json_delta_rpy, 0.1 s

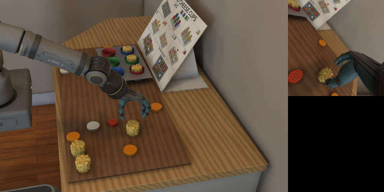R 495 -241 81, 0 0 -100, 100 9 0, 54, tips 12 6 105, 18 72 105, 3 73 105. Base. Camera 286 -1123 788, 22 79 -57, 97 -25 3

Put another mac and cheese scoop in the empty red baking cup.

{"arm": {"position": {"x": -0.3, "y": -0.4, "z": -0.5}}}
